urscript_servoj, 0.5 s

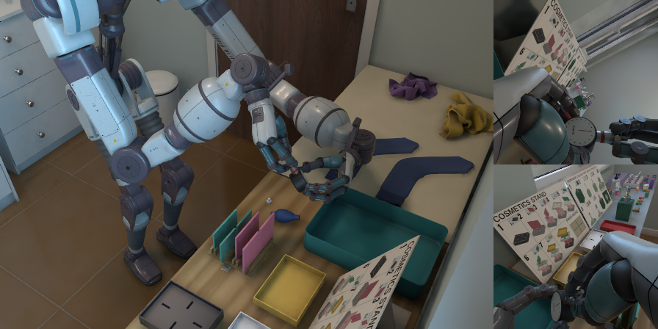R joints 48 -1 -37 116 -28 -111 98, 692 29 970, 48 29 -83, 44 -90 -6, 6, tips 13 46 152, 34 67 154, 9 76 154. L joints 51 20 -19 70 116 -73 7, 733 57 910, -49 -87 7, -87 49 6, 47, tips 20 -24 153, 29 -93 155, 5 -90 154. Torso joints 479. Camera 1277 -725 1769, -53 54 -65, 72 70 0
servoj([0.8377, -0.0153, -0.6424, 2.0195, -0.4840, -1.9338, 1.7071]) # right
rq_move(243) # right
set_thumb([0.013, 0.046, 0.152]) # right
set_index([0.034, 0.067, 0.154]) # right
set_middle([0.009, 0.076, 0.154]) # right
servoj([0.8843, 0.3485, -0.3267, 1.2221, 2.0327, -1.2707, 0.1201]) # left
rq_move(154) # left
set_thumb([0.020, -0.024, 0.153]) # left
set_index([0.029, -0.093, 0.155]) # left
set_middle([0.005, -0.090, 0.154]) # left
set_torso([0.479])

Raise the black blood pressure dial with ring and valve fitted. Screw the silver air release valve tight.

servoj([0.8374, -0.0160, -0.6413, 2.0157, -0.4848, -1.9333, 1.7093]) # right
rq_move(189) # right
set_thumb([0.020, 0.031, 0.153]) # right
set_index([0.034, 0.085, 0.154]) # right
set_middle([0.009, 0.087, 0.154]) # right
servoj([0.8816, 0.3465, -0.3241, 1.2240, 2.0362, -1.2706, 0.1185]) # left
rq_move(187) # left
set_thumb([0.024, -0.062, 0.142]) # left
set_index([0.028, -0.066, 0.148]) # left
set_middle([0.006, -0.079, 0.151]) # left
